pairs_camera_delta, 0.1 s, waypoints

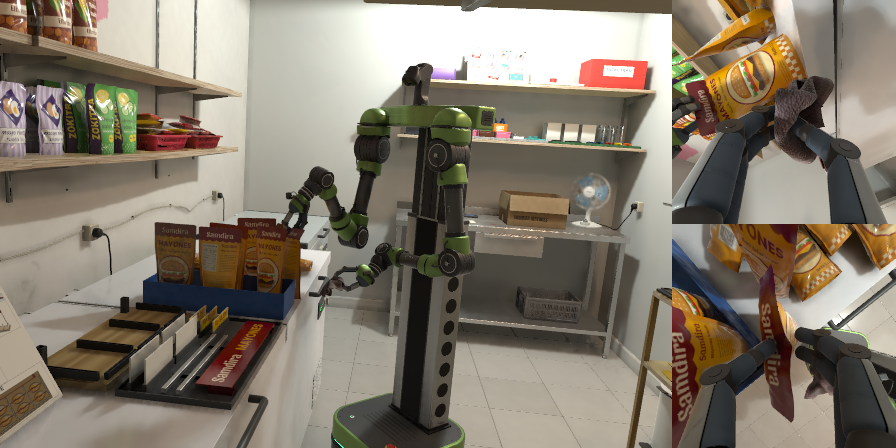R -172 26 2025, -31 87 38, 66 -9 74, 20, tips 0 -18 145, 12 20 147, -12 20 146. L 2 217 2061, -96 12 -25, 20 94 -29, 0, tips 0 11 145, 12 -7 147, -12 -5 147. Base. Camera 1477, 6 -98 -17

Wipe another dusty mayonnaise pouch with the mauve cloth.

R: position x=+0 y=+0 z=+0 grip=+24 thumb thumb_x=+0 thumb_y=-15 thumb_z=+0 index index_x=+0 index_y=+7 index_z=-1 middle middle_x=+0 middle_y=+8 middle_z=+0 | L: position x=-1 y=+0 z=+0 rotation rx=-0.2 ry=+0.2 rz=+0.2 grip=-1 thumb thumb_x=+0 thumb_y=-22 thumb_z=-12 index index_x=+0 index_y=+20 index_z=-10 middle middle_x=+0 middle_y=+18 middle_z=-9 | base forward=+0 left=+0 turn_left=+0.0
